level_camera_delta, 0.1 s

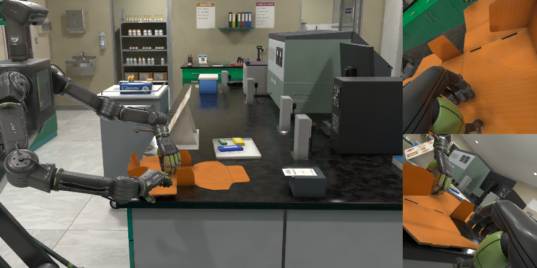R -158 559 1380, 29 78 56, 37 -63 69, 50, tips 16 15 124, 21 81 125, 4 80 125, -13 81 122, -27 83 109. L -153 583 1675, 0 100 0, -48 0 88, 37, tips 15 -21 123, 20 -72 125, 4 -74 125, -12 -76 122, -27 -78 109. Base. Camera 600, 0 25 97, 100 1 0

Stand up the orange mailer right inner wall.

R501506501499500500501t499498500i500500500m500500500r500500500l500500500 L497513502500500501503t501501501i500498501m500499501r500500500l500500500 B500500500
